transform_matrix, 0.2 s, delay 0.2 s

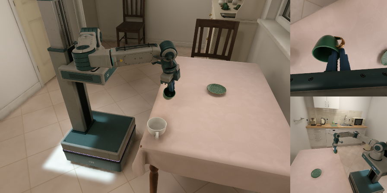R 584 -205 130, 12 23 -97, 32 91 25, 5. Camera 654 -1029 667, -20 79 -58, 97 24 -1
matrix: -0.939 0.319 0.124 0.584 0.340 0.913 0.226 -0.205 -0.041 0.254 -0.966 0.130; gripper: 0.005

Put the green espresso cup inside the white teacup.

matrix: -0.925 0.297 0.237 0.569 0.315 0.948 0.042 -0.281 -0.212 0.114 -0.971 0.137
